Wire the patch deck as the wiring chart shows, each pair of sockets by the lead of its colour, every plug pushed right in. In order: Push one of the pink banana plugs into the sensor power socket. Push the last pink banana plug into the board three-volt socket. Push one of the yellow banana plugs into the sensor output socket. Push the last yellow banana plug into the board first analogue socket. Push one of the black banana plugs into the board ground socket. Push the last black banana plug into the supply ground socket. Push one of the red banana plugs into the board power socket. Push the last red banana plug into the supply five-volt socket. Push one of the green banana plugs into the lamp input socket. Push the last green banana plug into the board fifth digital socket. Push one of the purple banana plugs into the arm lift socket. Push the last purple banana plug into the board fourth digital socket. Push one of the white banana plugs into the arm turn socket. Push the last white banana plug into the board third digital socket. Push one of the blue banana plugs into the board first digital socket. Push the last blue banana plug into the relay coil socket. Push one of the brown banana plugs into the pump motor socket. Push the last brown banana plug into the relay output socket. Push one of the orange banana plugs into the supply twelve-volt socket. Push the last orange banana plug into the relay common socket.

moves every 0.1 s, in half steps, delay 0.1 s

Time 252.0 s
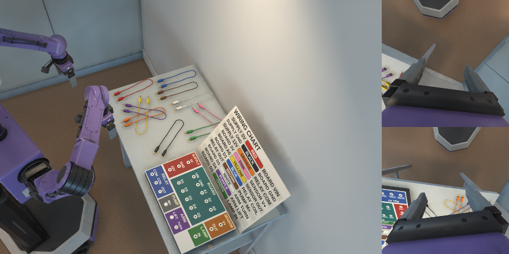C558 R430819445500600500431500572094e425757361 L376834520500600500431500572094e304745491

hold
B500500497
B500500488
B500500474
R501500497 B500500460
L503500496 B500500448
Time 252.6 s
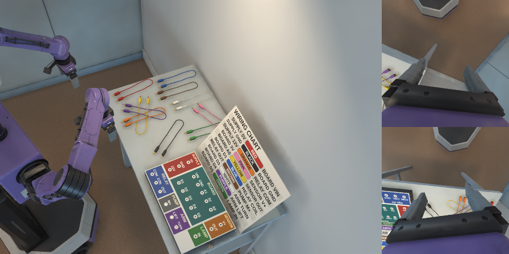C558 R431819440500600500434500575094e424757358 L380834518500600500434500575094e307745492

B500500438
B500500429
L502500499 B500500422
R501500497 B500500418
B500500416
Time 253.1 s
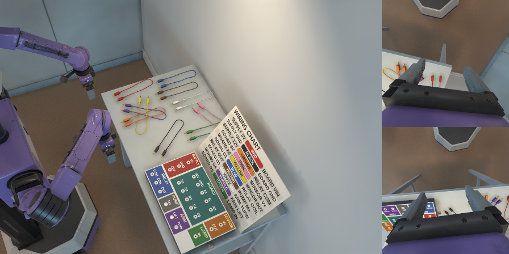C558 R435819416500600500453500588094e410757339 L404834503500600500453500588094e325745495

B500500417
B500500419
B500500424
B500500431
B500500440
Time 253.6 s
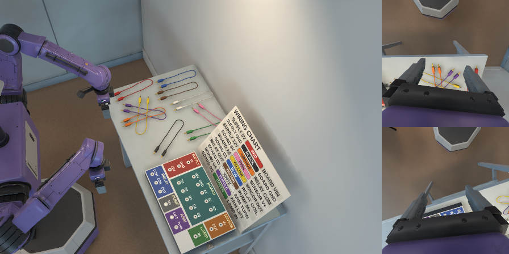C558 R432819386500600500479500598094e386757319 L426834479500600500479500598094e348745492

R499500503 B500500451
B500500463
L499500503 B500500476
B501500490
R502498504 L497500504 B508500504
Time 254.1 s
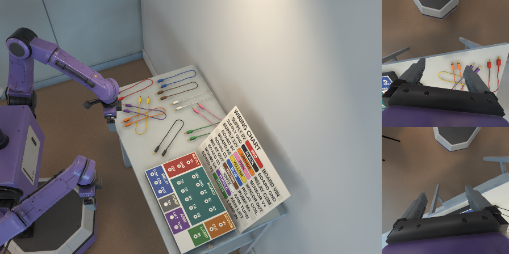C558 R427819372500600500493500600094e371757311 L434834465500600500493500600094e361745488

L499500503 B522500519
B538501532
L509504505 B551502542
B560503549
R502502504 B563503550
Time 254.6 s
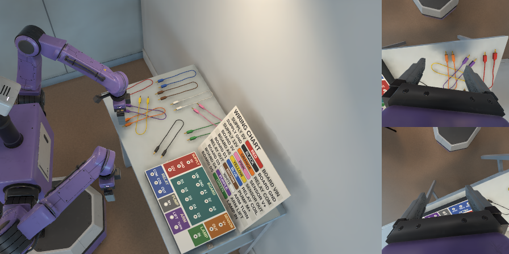C558 R446819383500600500484500599094e390757316 L444834476500600500484500599094e368745492

B561503549
B554502542
B543501534
B527501521
hold
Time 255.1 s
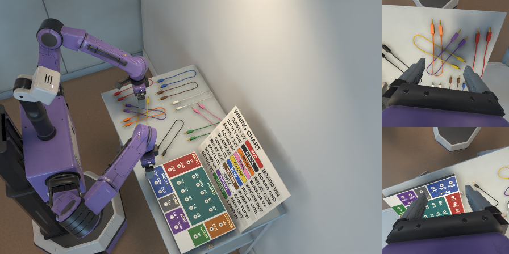C558 R477819406499600499469500595094e436757333 L461834498499600500469500595094e384745502

R493496494 L493496494
R493496494
hold
hold
hold
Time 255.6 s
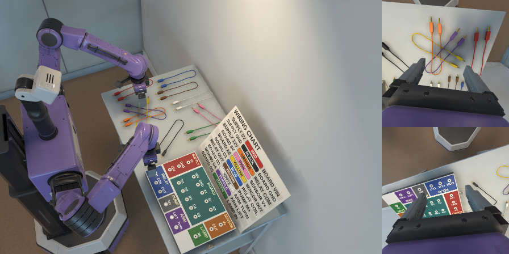C558 R476819406500600500469500595094e436757333 L461834497500600500469500595094e384745502

hold
hold
hold
L501500502
hold
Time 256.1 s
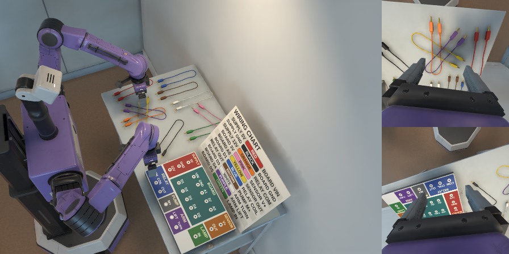C558 R476819406500600500469500595094e436757333 L461834497500600500469500595094e384745502

hold
hold
hold
R495500498 L495500498e496502511 B502500500
R489500496e503508488 L489500496e490506525 B505500500
R482500495e504514480 L481500493e482510542 B509500500
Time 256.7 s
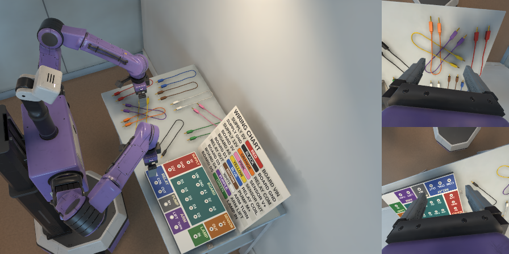C558 R476819406500600500469500595094e436757333 L461834498500600500469500595094e384745503

R477500493e506520475 L477502493e477514555 B512500499
R471500489e504522471 L473502489e475518560 B514500499
R467500487e503524470 L470500488e474522563 B515500498
R465500486e503524470 L465500488e475524560 B515500499
R465500488e502524472 L465498488e476524558 B515500499
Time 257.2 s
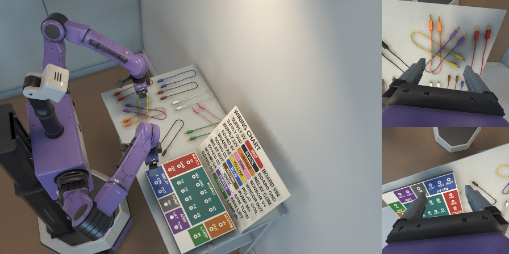C558 R477819407500600500469500595094e443761330 L461834498500600500468500595094e385748514

R468500489e502520477 L468500489e479524550 B513500499
R473500490e502518481 L472500491e484520541 B511500499
R479500492e502514486 L477500493e488516530 B509500500
R485500496 L483500497e490512520 B506500500
hold
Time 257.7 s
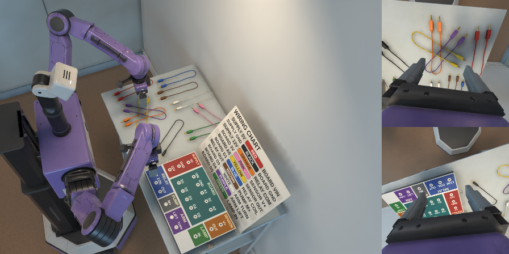C558 R477819406500600500469500595094e449765327 L461834498500600500469500595094e387753527

L496500500
L496498500
R498498501
R501500502
hold
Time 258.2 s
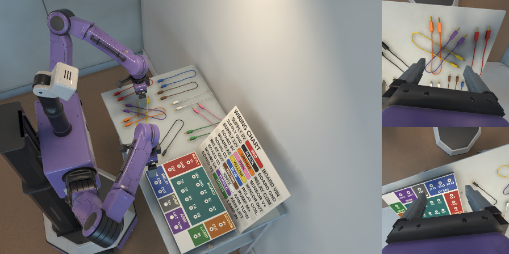C558 R476819406500600500469500595094e449765327 L461834498500600500469500595094e387753527

hold
hold
L515500499500506500500e517510512
L536500501500516500460e538522524
L573500501500532500460e577540537
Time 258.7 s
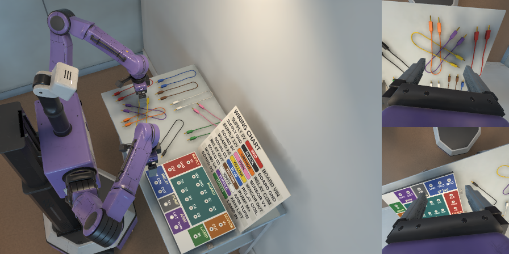C558 R476819406500600500469500595094e449765327 L461834498500600500470500595094e387753528

L609500502500548500460e605544526
L642502501500560500460e630548507
L662506501500568500467e639544481
L671514501499574498500e644552463
L675522501499576498500e644566454
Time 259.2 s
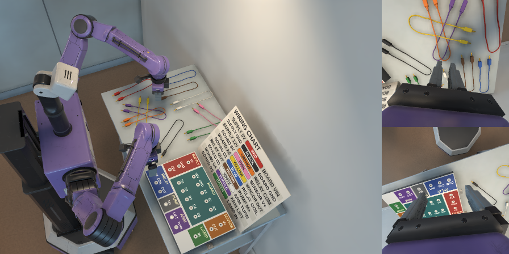C558 R476819406500600500469500595094e449765327 L485834498499600500504500600019e407761531

L675532501499578498500e643584446
L673538500501576497500e640600436
L657542501500568496500
L634542499500558496500
L595536499500542496500
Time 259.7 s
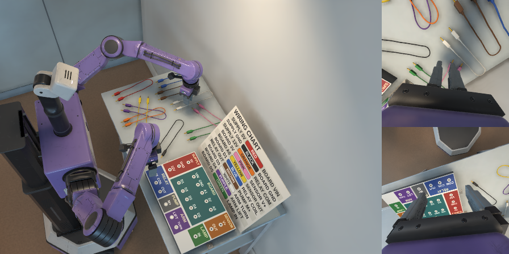C558 R477819406500600500469500595094e449765327 L518840498498600500552501585019e435777519

L557526500501526497500
L529514500
hold
L504500500501502497500
hold
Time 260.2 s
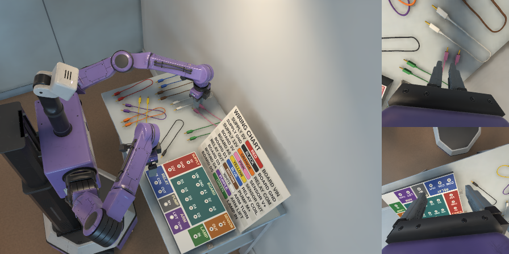C558 R476819406500600500469500595094e449765327 L528845498499600500564500576019e445789510

hold
hold
R500500500500500500460 L492514506
R500500500500500500460 L484532514500502500500
R500500500500500500460 L477562522
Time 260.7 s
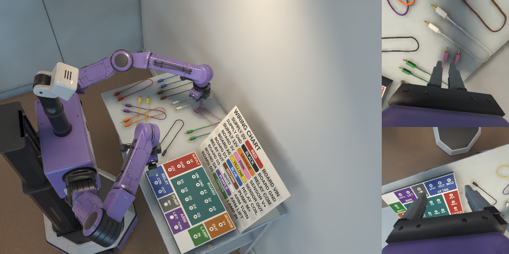C558 R477819406500600500469500595076e449765327 L528845499500600500565500576019e445788511

R498500501500500500461 L476582525
L482582517
R500500500 L489568510
L495540503
L497520499500500500481
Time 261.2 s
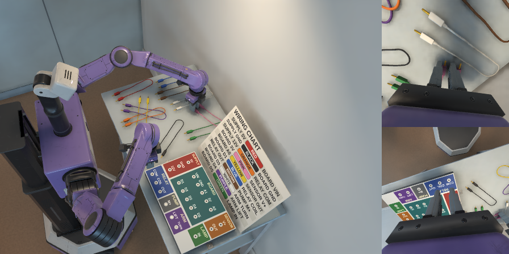C558 R476819406500600500469500595022e449765327 L524859502500600500565500576019e443790517

hold
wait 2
L500498500
L500484500
L500462500e495492503
L500420500499502498500
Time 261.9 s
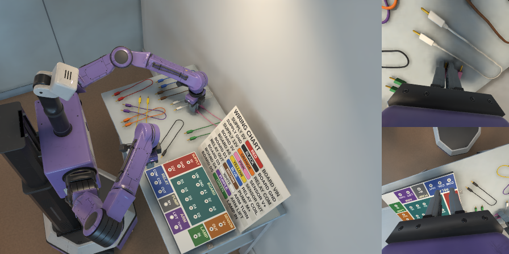C558 R477819406500600500469500595022e449765327 L524859502500600500565500576010e443790518

L503380501499504494500
L505346502498510481500
L510326502495518467500
L515328504498530448500e426430550
L522338505499538432500e412444570
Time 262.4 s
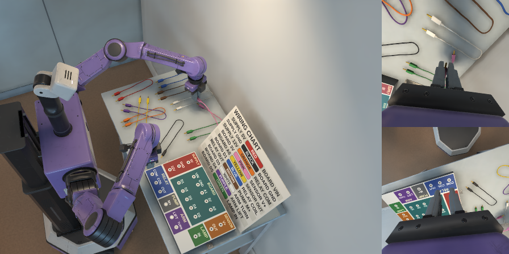C558 R477819406499600500469500595022e449765327 L525834502511599499569493572010e438781519

L526362508503542421500e404464587
L528382509506542415500
L526392508510540413500
L525390506514538416500
L520378504514530427500
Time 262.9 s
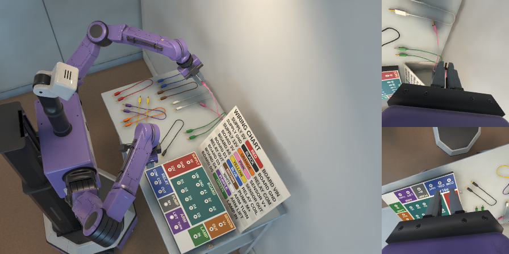C558 R476819406500600500469500595022e449765327 L530809504559580492572452550010e421774534

L515370504512522441500e456502529
L508364503509514463500e477492507
L504366503506508480500e495484489
L496366500501504493500e505474473
L486368498498502501500e511468466
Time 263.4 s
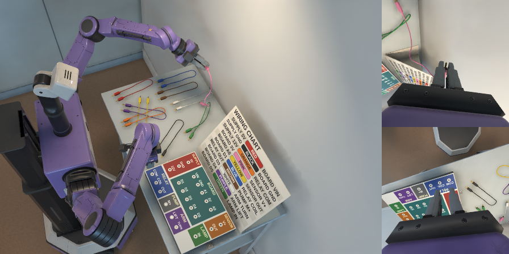C558 R477819406500600500469500595022e449765327 L533780505581558487558427537010e412772538

L467370496493504508500
L447370492489506514500
L422370488483510521500
L400372485480512527500
L380372484474516534500
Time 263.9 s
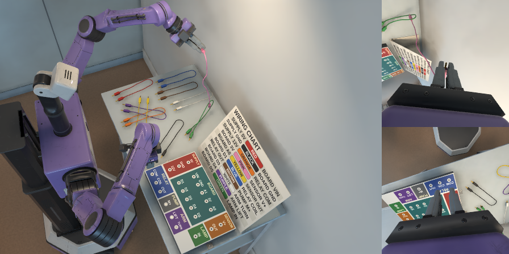C558 R477819406500600500469500595022e449765327 L524757504575563481565435539010e413766533

L365376482471518538500
L356388480468520540500
L351406480468522540500
L351432480468522540500
L353454483468520540500
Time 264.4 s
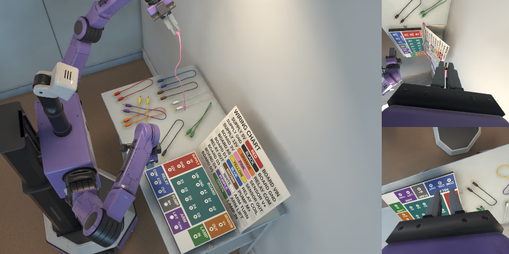C558 R477819406500600500469500595022e449765327 L497734500555573459583461541010e412758522

L358476485470520539500e472500524
L365490486471518538500e461510545
L383498487473516532500
L404500488478514528500
L430502491483510521500
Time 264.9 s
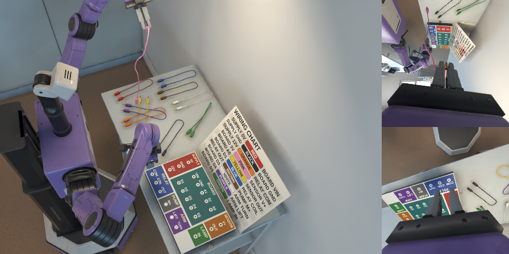C558 R477819406500600500469500595022e449765327 L471729497531573439593490535010e406757526

L453502494488508517500
L474504497494504510500
hold
hold
hold
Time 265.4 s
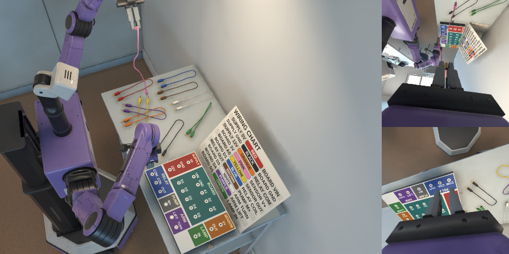C558 R477819406500600500469500595022e449765327 L463730496522571433595500531010e401759530

hold
hold
hold
hold
hold
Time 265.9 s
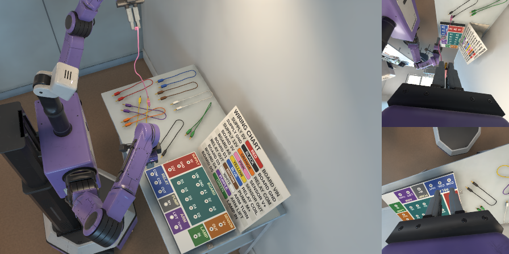C558 R477819406500600500469500595022e449765327 L463730496522571433595500531010e401759531

hold
hold
hold
hold
hold
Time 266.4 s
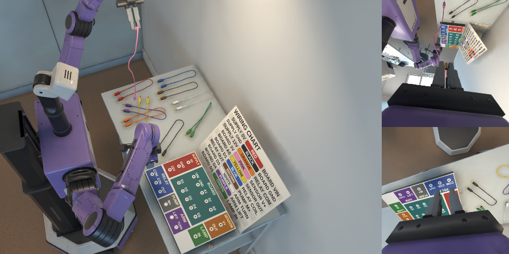C558 R477819406500600500469500595022e449765327 L463730496522571433595500531010e401759531

hold
hold
hold
hold
hold
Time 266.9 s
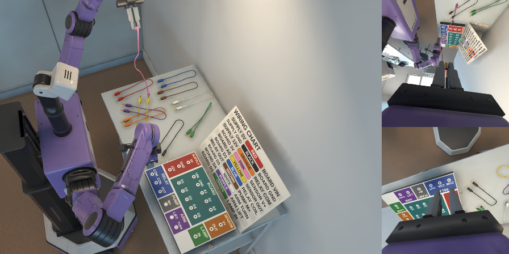C558 R477819406500600500469500595022e449765327 L463730496522571433595500531010e401759531

hold
hold
hold
hold
hold
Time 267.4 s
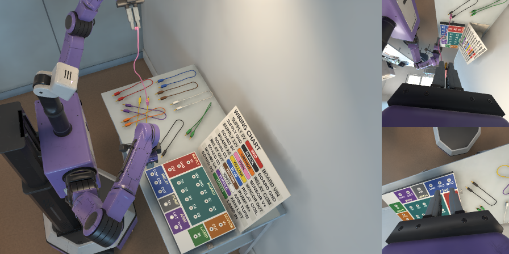C558 R477819406500600500469500595022e449765327 L463730496522571433595500531010e401759531

hold
hold
hold
hold
hold
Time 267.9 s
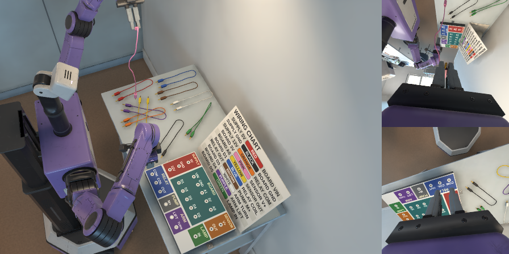C558 R477819406500600500469500595022e449765327 L463730496522571433595500531010e401759531

hold
hold
hold
hold
hold
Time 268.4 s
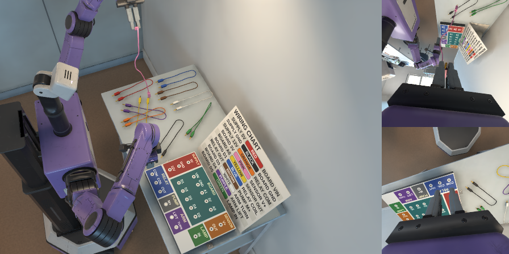C558 R477819406500600500469500595022e449765327 L463730496522571433595500531010e401759531

hold
hold
hold
hold
hold
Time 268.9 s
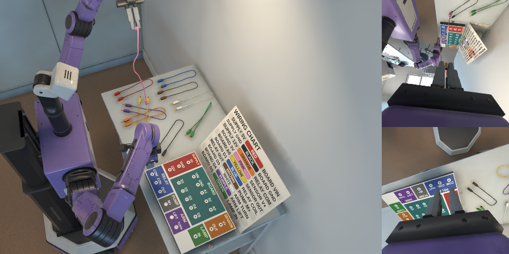C558 R477819406500600500469500595022e449765327 L463730496522571433595500531010e401759531

hold
hold
hold
hold
hold
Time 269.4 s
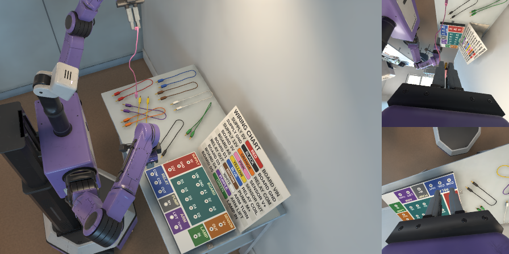C558 R477819406500600500469500595022e449765327 L463730496522571433595500531010e401759531

hold
hold
hold
hold
hold
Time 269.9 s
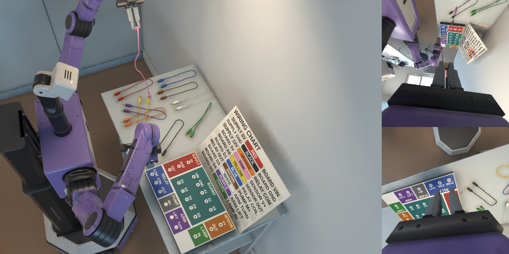C558 R477819406500600500469500595022e449765327 L463730496522571433595500531010e401759531

hold
hold
hold
hold
hold
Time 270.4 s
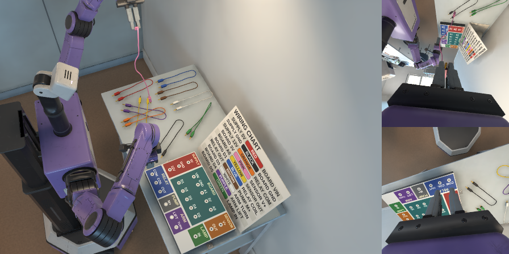C558 R477819406500600500469500595022e449765327 L463730496522571433595500531010e401759531

hold
hold
hold
hold
hold
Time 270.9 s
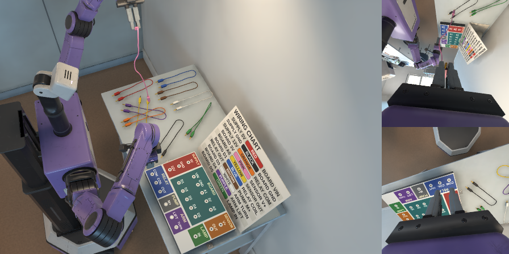C558 R477819406500600500469500595022e449765327 L463730496522571433595500531010e401759531

hold
hold
hold
hold
hold
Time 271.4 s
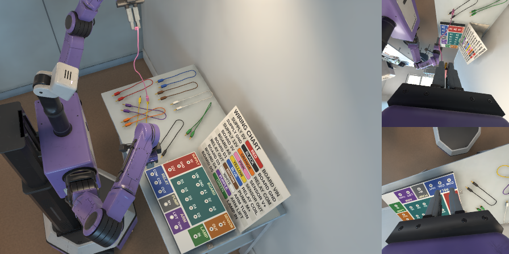C558 R477819406500600500469500595022e449765327 L463730496522571433595500531010e401759531

hold
hold
hold
hold
hold
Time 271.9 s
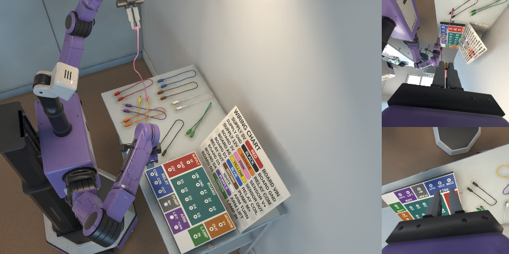C558 R477819406500600500469500595022e449765327 L463730496522571433595500531010e401759531

hold
hold
hold
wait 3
L501508502
L504522503
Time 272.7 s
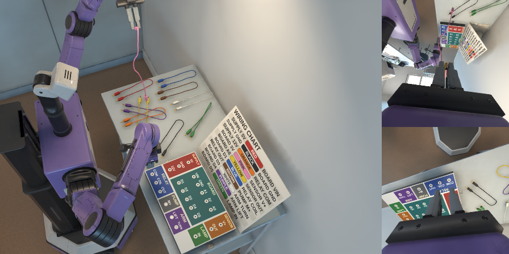C558 R477819406500600500469500595022e449765327 L463730496522571433595500531010e401759531

L507548506
L511574510
L516602515
L518620516
L522632509e474578572
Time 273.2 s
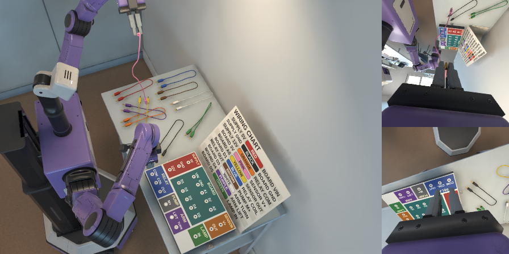C558 R477819406500600500469500595022e449765327 L464740497522571433595500531010e398764539

R501498502500502500500e510508498 L526638499
R506498508505512502500e518516496 L535638475
R515496517512526506500e528526493 L543638451
R528492531520546510500e539534493 L553638424
R539490541527562516500e548544493 L560638403
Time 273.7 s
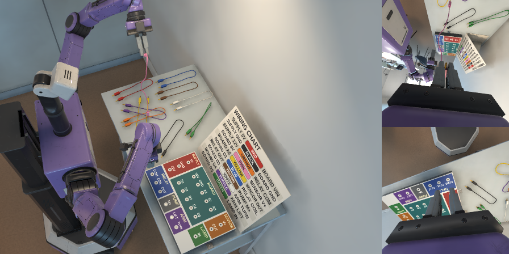C558 R477819408499600502474498596022e451767326 L470766496522571433595500531010e394779550

R546486551533576522500e552552493 L566638391
R551486556535582528500e547548496 L568638386
R551484558535584532500e535534499 L567636384
R552484559533584537500e523520502 L567630384
R552482559533582542500 L565614385
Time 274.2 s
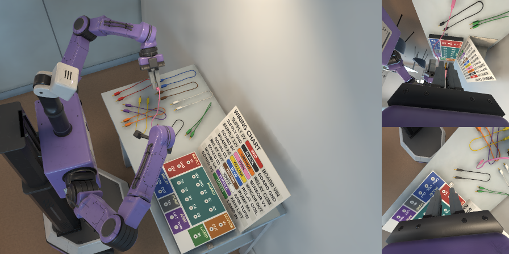C558 R486816417491596525523478595022e460775326 L483794475522571433595500531010e402784551

R552482559531580547500 L567598384
R554480558529578553500 L566582387
R551480558528576555500 L565572390
R551480556525570557500 L555568406
R547482553524562555500 L546564423
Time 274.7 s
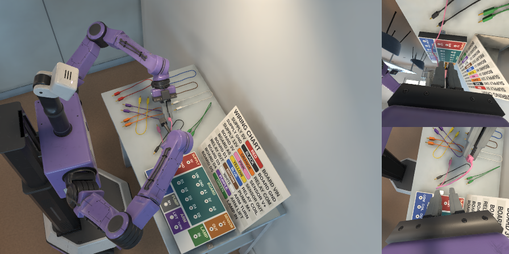C558 R496813429482584551576479562022e464776329 L496814453521571433595500531010e419784542

R538484542519548544500 L530548451
R526488532514534533500 L517530470
hold
R506496508504510509500 L502504495
hold
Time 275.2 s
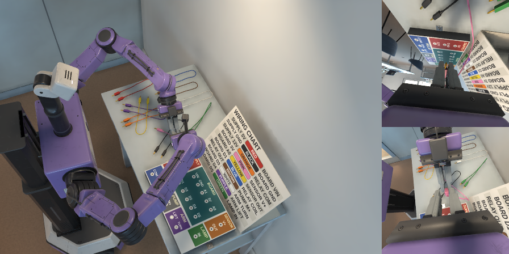C558 R503810436478572566595499533022e467776332 L502823442522571433595500531010e427785536

hold
hold
hold
hold
hold
